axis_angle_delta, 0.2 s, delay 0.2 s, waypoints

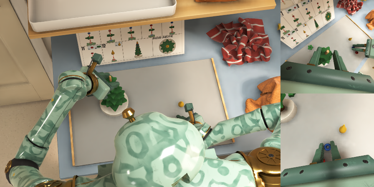R 367 -136 28, 59 26 -77, 41 -91 0, 20. L 473 84 223, 38 -52 -77, -81 -59 0, 36. Base. Camera -66 71 1333, 39 -6 -92, -15 -99 0

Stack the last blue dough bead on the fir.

right position: 0.0 0.0 0.1; rotation: 0.21 -0.92 -0.33 0.4; gripper: 2.0
left position: 0.0 0.0 -0.9; rotation: -0.07 -0.95 0.30 0.1; gripper: 4.7
